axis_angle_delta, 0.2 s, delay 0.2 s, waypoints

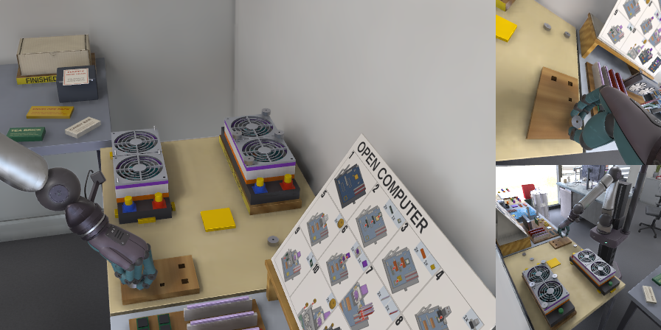R 406 -156 41, 0 0 -100, 82 -57 0, 17, tips 15 31 124, 24 62 126, 7 64 125, -10 40 62, -21 39 56. Base. Camera 245 -1001 848, 36 76 -54, 91 -41 2

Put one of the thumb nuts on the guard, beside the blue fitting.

position: 0.5 3.4 2.2; rotation: 0.05 0.31 0.95 0.3; gripper: 0.3; thumb: 0.1 1.2 -0.3; index: -0.1 -0.6 -0.1; middle: 0.0 -0.7 -0.2; ring: 0.0 0.0 -0.3; little: 0.1 0.1 -0.1
base: -0.1 0.0 0.0
